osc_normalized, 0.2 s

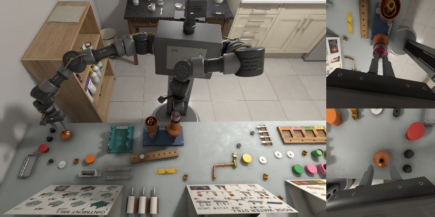R 501 -733 107, 24 9 -97, 35 -94 0, 41. L 424 -21 320, 0 0 -100, -99 -13 0, 13. Base. Camera 911 -42 1090, -54 -6 -84, -12 99 1

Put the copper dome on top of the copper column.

[0.000, 0.000, 0.000, 0.000, 0.000, 0.000, 0.26, 0.000, 0.003, -0.039, 0.000, 0.000, 0.000, 0.99, 0.000, 0.000, 0.000]
